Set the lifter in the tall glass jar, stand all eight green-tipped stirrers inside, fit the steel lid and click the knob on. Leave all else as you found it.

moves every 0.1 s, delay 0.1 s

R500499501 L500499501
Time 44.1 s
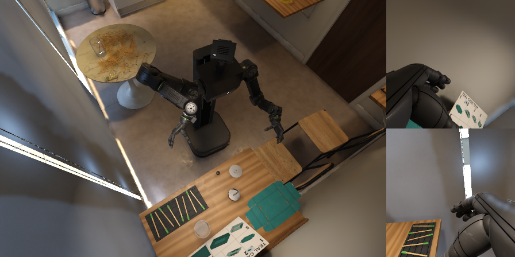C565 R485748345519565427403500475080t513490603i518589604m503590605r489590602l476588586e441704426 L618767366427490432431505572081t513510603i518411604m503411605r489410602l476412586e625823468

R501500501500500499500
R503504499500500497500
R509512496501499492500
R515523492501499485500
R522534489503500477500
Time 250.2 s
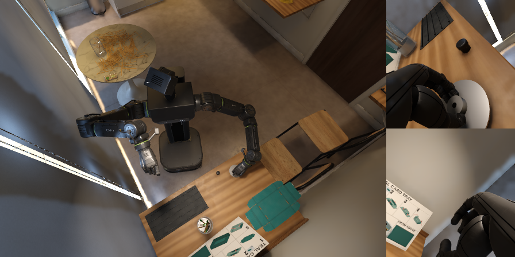C565 R464710301518590462538457418014t514520590i514559592m505537562r492534555l482533550e378709354 L576840330500600500576500565023t512479605i520443606m505444606r492466556l482467550e590789417

Lt501486496i499510498m500510497l501500498
Lt502484495r500500497
Ll501500498
Lm499507497r500500498
Lr500500498l500500498
Lr500500498l500500498
hold
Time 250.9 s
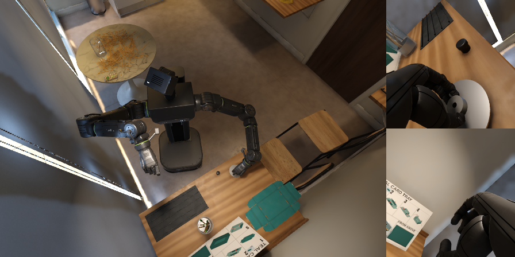C565 R464710301518590461538457418014t514520590i514559592m505537562r492534555l482533550e378709354 L576840330500600500576500565019t513478604i520445606m505447605r492467552l482467547e590789417

Lr500500498l500500498
hold
L499491501
L499475501r500499498l500499499
L496459494500499500500
L489448484500497500500
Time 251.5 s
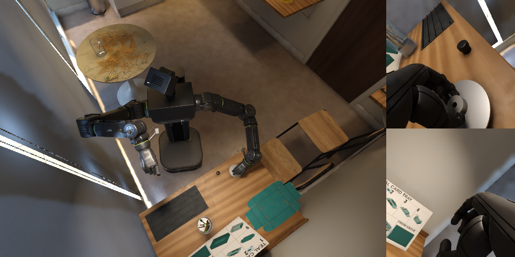C565 R464710301518590462538457418014t514520590i514559592m505537562r492534555l482533550e378709354 L576838330500600500576500565019t513477604i520445606m505447605r492466549l482467544e591788417

L483445472500495500500e504487473
L478446464500493500500e502488464
L475448459500491500500t501485496i498509497r500499499l500499499e501485458
L473449456500490500500e498485454
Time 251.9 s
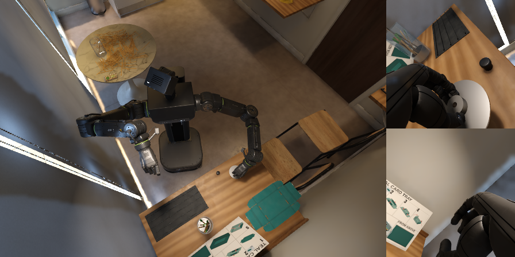C565 R464710301518590461538457418014t514520590i514559592m505537562r492534555l482533550e378709354 L572822323500600500573500568019t513477604i520445606m505447605r492466548l482466544e593784411

L472450455499489500500e496482453
L472452453499489500500e493480450
L471454452499489500500e491476450
L470456451499489500500e487474447
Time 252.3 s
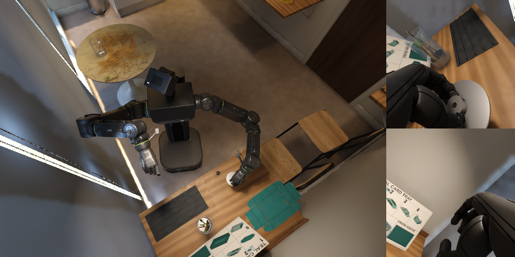C565 R464710301518590461538457418014t514520590i514559592m505537562r492534555l482533550e378709354 L563807309500600501565500576019t512478604i520445605m505447605r492465547l482465543e592779396

L470458449499489500500e483471447
L468461447499489500500e478470446
L467465445499489499500e472472446
L466470444499489499500e466476447
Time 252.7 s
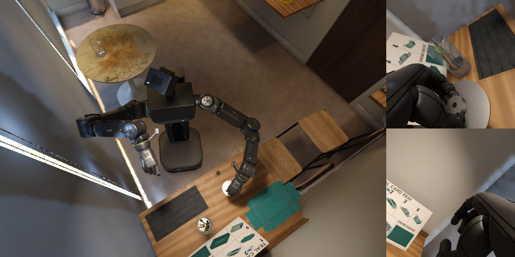C565 R464710301518590461538457418014t514520590i514559592m505537562r492534555l482533550e378709354 L554794293499600501556499583019t512478604i520445605m505447605r492465547l482465543e587770380

L465474443499489499500
L464479441498489500500
L464484441498489500500
L464488441498489500500
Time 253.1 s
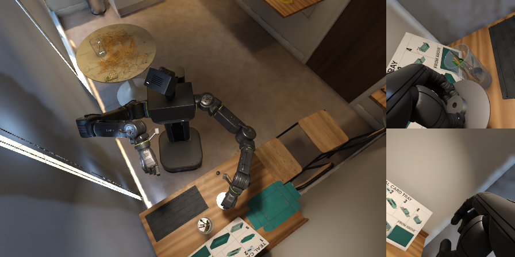C565 R464710301518590461538457418014t514520590i514559592m505537562r492534555l482533550e378709354 L544786274500600501545499589019t512478604i520445605m505447605r492465547l482465543e575763363

L467493446499491500500
L471499454499493499500
L479503468499495499500
L487504482
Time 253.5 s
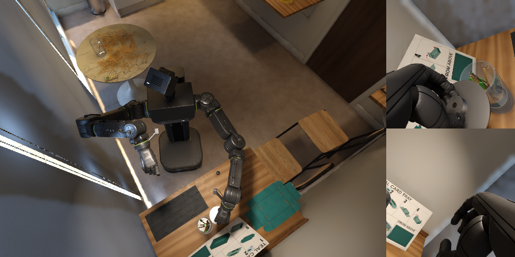C565 R463710300518590462538457418014t514520590i514559592m505537562r492534555l482533550e378709355 L533783255500600501535499594019t512478604i520445605m505447605r492465547l482465543e553756347

hold
hold
hold
hold
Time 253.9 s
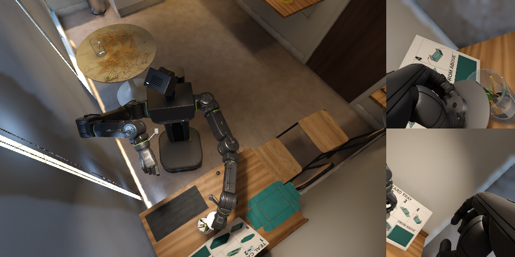C565 R463710301518590461538457418014t514520590i514559592m505537562r492534555l482533550e378709355 L531784251500600500533500594019t512478604i520445605m505447605r492465547l482465543e549755345

hold
hold
hold
L501500503t501485496m500506498r499499500
hold
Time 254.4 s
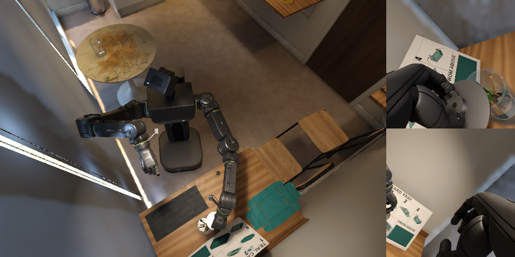C565 R463710301518590462538457418014t514520590i514559592m505537562r492534555l482533550e378709355 L531784251500600500533500594019t512478604i520445605m505447605r492465547l482465543e549755345

hold
hold
hold
L489501498
L478504493
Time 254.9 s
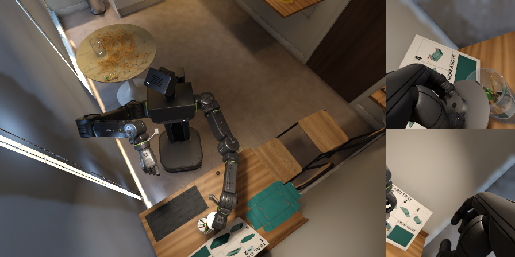C565 R464710301518590462538457418014t514520590i514559592m505537562r492534555l482533550e378709354 L531784251500600500533500594019t512478604i520445605m505447605r491464547l482465543e550756345

L470507490
L469509489
L474510491
L481511494
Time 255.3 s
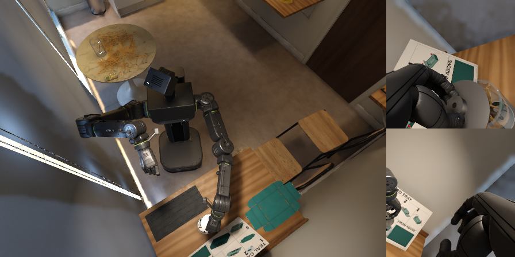C565 R463710301518590462538457418014t514520590i514559592m505537562r492534555l482533550e378709354 L522787248500600500533500594019t512478604i520445605m505447605r491464547l482465543e542755343

L489508498
hold
hold
hold
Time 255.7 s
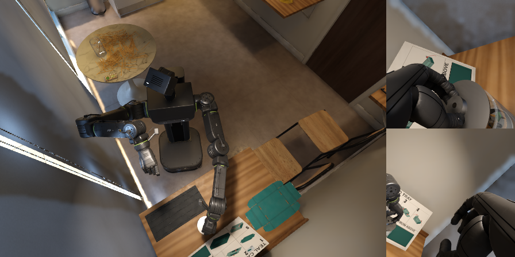C565 R463710301518590462538457418014t514520590i514559592m505537562r492534555l482533550e378709354 L519790246500600500533500594019t512478604i520445605m505447605r491464547l482465543e535755341

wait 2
L500501502
L500503502
L500505503
L500507503
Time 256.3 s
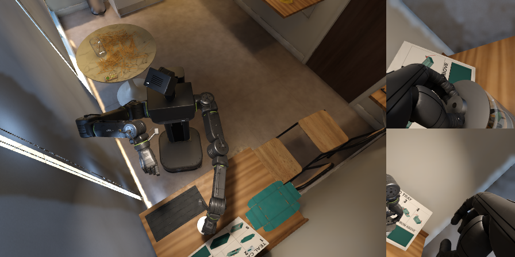C565 R463710301518590462538457418014t514520590i514559592m505537562r492534555l482533550e378709355 L518790246500600500533500594019t512478604i520445605m505447605r491464547l482465543e535755341

L500507503
L500507503
L499507503
L499507503
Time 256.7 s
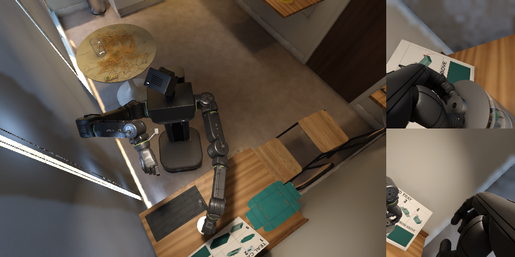C565 R463710301518590462538457418014t514520590i514559592m505537562r492534555l482533550e378709355 L518793246500600500533500594019t512478604i520445605m505447605r491464547l482465543e535756341

L500507503
L500507503
L500507503
L500507503
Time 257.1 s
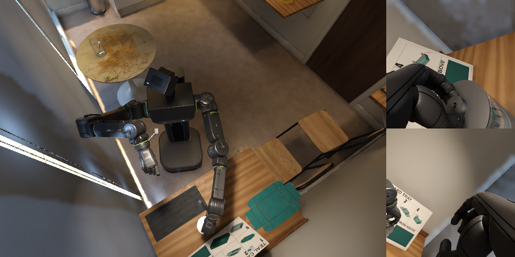C565 R463710301518590462538457418014t514520590i514559592m505537562r492534555l482533550e378709355 L518795246500600500533500594019t512478604i520445605m505447605r491464547l482465543e536758341

hold
hold
hold
hold
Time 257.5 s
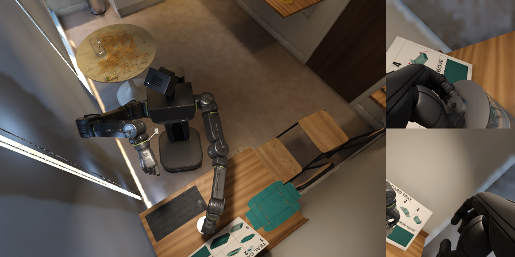C565 R463710301518590462538457418014t514520590i514559592m505537562r492534555l482533550e378709355 L518797246500600500533500594019t512478604i520445605m505447605r491464547l482465543e536759341

hold
L501500503
hold
hold
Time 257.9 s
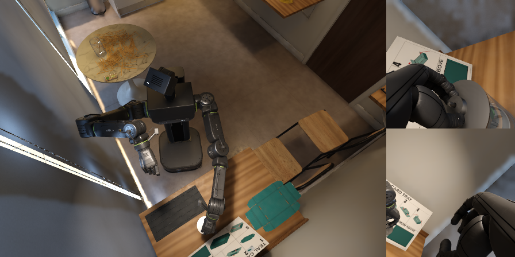C565 R463710301518590462538457418014t514520590i514559592m505537562r492534555l482533550e378709354 L518797246500600500533500594019t512478604i520445605m505447605r491464547l482465543e536759341

hold
hold
hold
Lt501492498i499505499m500503499
Lt500499500i500501500m500501500
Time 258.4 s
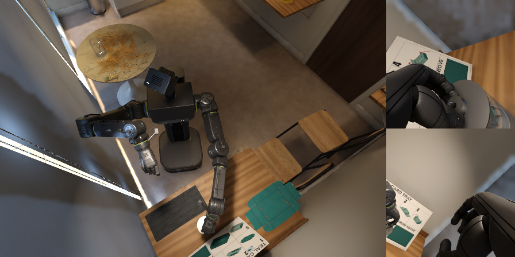C565 R463710301518590462538457418014t514520590i514559592m505537562r492534555l482533550e378709354 L518797246500600500533500594019t512478604i520445605m505447605r491464547l482465543e536759341

Lt500501500i500499500m500499500
Lt500501500i500498500m500498500
Lt500502500i500497500m500497500
Lt500502500i500497500m500497500
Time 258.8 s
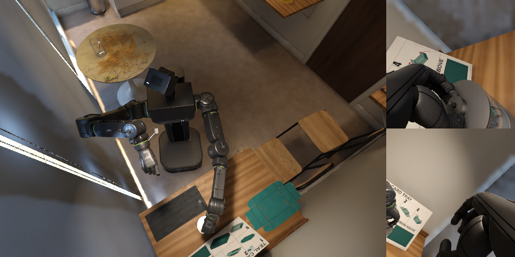C565 R463710301518590462538457418014t514520590i514559592m505537562r492534555l482533550e378709354 L518797246500600500533500594023t512480605i520443605m505445605r491464547l482465543e536759341

Lt501508500i500491500m500490500r500501502l500500501
Lt501511500i500489500m500490500r500501503l501502504
Lt501510500i500489500m501491500r501503504l500501503
Lt501505500m501494500r500501505l501502503
Lt500499500l501501503
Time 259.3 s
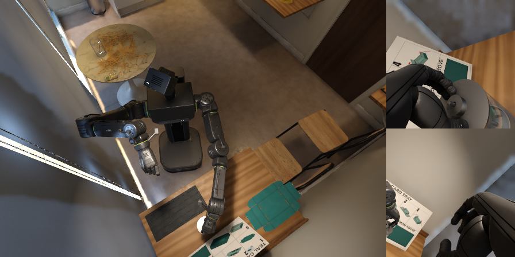C565 R463710301518590462538457418014t514520590i514559592m505537562r492534555l482533550e378709354 L518797246500600500533500594042t512489605i520433605m505435605r491466550l482466546e536759341

Lt500497500r500499503
L500492503500502500500i500498500r500500503l500500503
L500477503498506499500t500492500i500503500m500503500r500500501l500500501
L501462507497512498500t501487498i500507500m500507499r500500498l500499499
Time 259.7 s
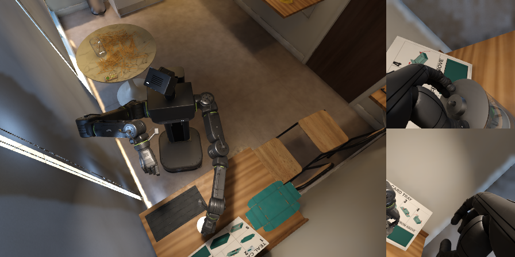C565 R463710301518590462538457418014t514520590i514559592m505537562r492534555l482533550e378709354 L518797246500600500534500594045t513488605i520430605m506432605r492466555l482467549e536759341

L503455516495517496500t501485497i499509499m500508498l501500498
Re501501499 L507454525494521495500t500505500i500502500m500499500r500500501l500500501e537490510
L509457532494523495500r500500502
L511464537494525495500
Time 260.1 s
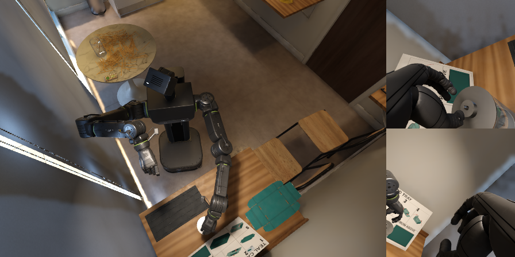C565 R463710301518590462538457418014t514520590i514559592m505537562r492534555l482533550e378709355 L519784249504600495548503588026t513476603i519437605m506438604r492466553l482467548e542756343

L512474543494525495500
L514486548494525494500e550507525
L515500551494525494500e551510530
L515511552494525494500e548513532
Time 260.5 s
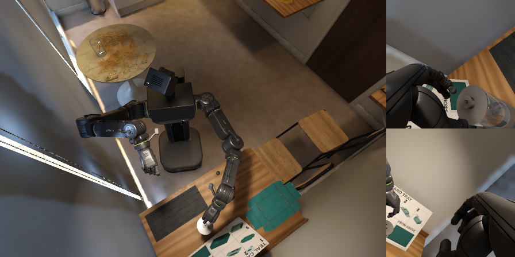C565 R463710301518590462538457418014t514520590i514559592m505537562r492534555l482533550e378709355 L523775261507599486569505572040t513487604i520435605m506434605r492466555l482467550e558756349

L514518551494526495500
L514524549495526495500
L513526547495526495500
L513528546494525495500
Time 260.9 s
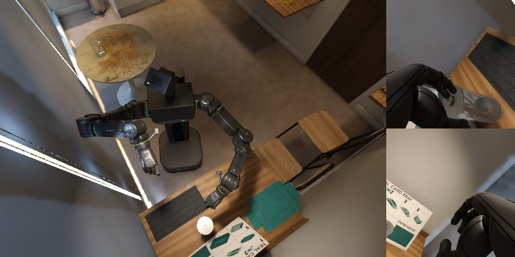C565 R464710301518590462538457418014t514520590i514559592m505537562r492534555l482533550e378709355 L527779276509597476587504550040t513487604i520435605m506434605r492466555l482467550e573761360

L513530546494525495500
L514534548495522495500
L515539552497515497500
L516544555
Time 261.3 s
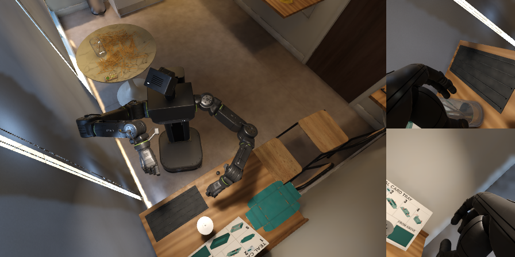C565 R464710301518590462538457418014t514520590i514559592m505537562r492534555l482533550e378710354 L532788290507594468597501525040t513487604i520435605m506434605r492466555l482467550e582767371

L517546557
L517548558
L516549558
L516550557
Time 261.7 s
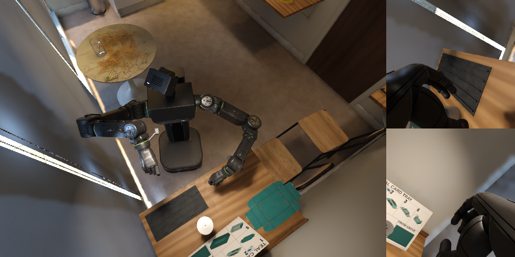C565 R464710301518590462538457418014t514520590i514559592m505537562r492534555l482533550e378710354 L537802306506594465598500518040t513487604i520435605m506434605r492466555l482467550e591771388

L515551555
L514549549
L511545539
L507535528
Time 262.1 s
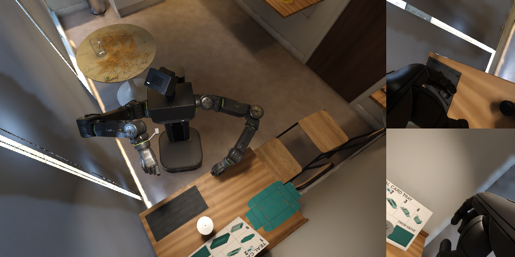C565 R464710301518590462538457418014t514520590i514559592m505537562r492534555l482533550e379710354 L542818323506594466598500518040t513487604i520435605m506434605r492466555l482467550e596769406

L504522516
hold
hold
hold
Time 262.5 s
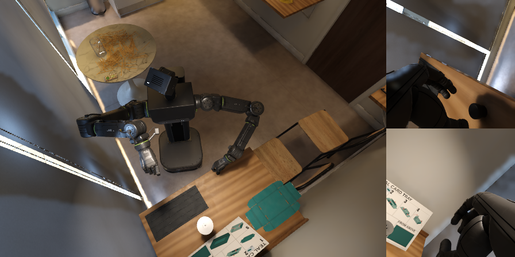C565 R464710301518590462538457418014t514520590i514559592m505537562r492534555l482533550e379710354 L544827330506594466598500518040t513487604i520435605m506434605r492466555l482467550e597768411

hold
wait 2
L498499500
L498499499
L498499499
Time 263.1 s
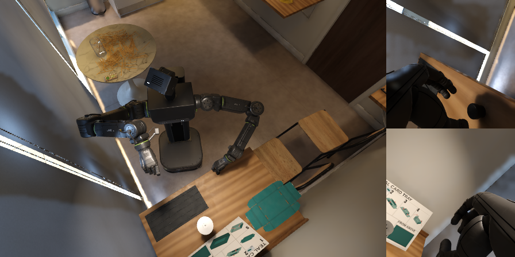C565 R464710301518590462538457418014t514520590i514559592m505537562r492534555l482533550e379710354 L544828330506594466598500518040t513487604i520435605m506434605r492466555l482467550e597768411

hold
hold
hold
L500507498
L500515495
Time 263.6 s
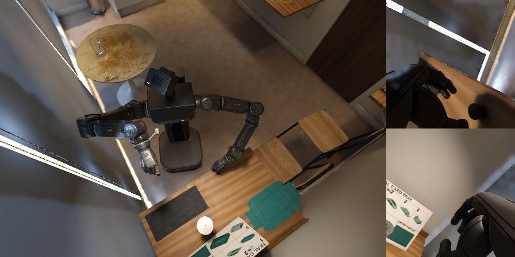C565 R464710301518590462538457418014t514520590i514559592m505537562r492534555l482533550e379710354 L544828330506594466598500518040t513487604i520435605m506434605r492466555l482467550e597768410

L501521493
L501523493
L500522495
L500519497
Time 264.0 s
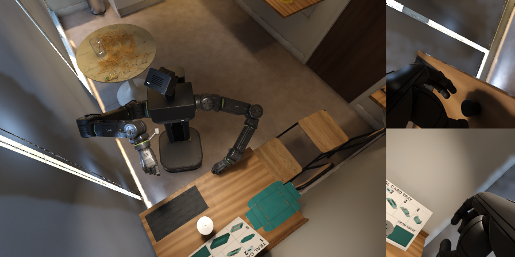C565 R464710301518590462538457418014t514520590i514559592m505537562r492534555l482533550e379710354 L544834328506594466598500518040t513487604i520435605m506434605r492466555l482467550e596771408

L500516499
L500512500
L500508501
hold
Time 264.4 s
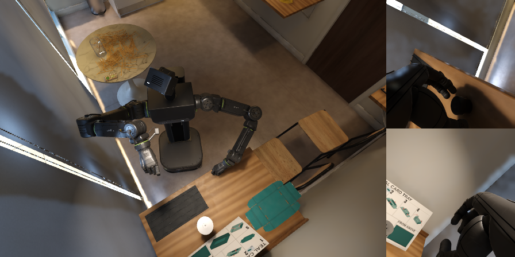C565 R464710301518590462538457418014t514520590i514559592m505537562r492534555l482533550e379710354 L545839327506594466598500518040t513487604i520435605m506434605r492466555l482467550e595774407

L499501501
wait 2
Lt500494500i500505500m500505500
hold
Li500505500
